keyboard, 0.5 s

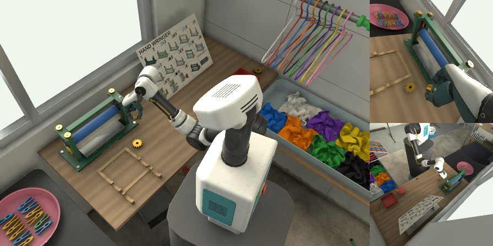R -217 1107 918, 15 97 -17, -97 18 16, 10, tips 15 30 124, 15 65 125, 7 45 63, -10 42 56, -22 42 51. Base. Camera 1255, 0 78 62, 100 0 0

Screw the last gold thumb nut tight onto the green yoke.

> a37 r66 w29 i25 e11 l10 x10
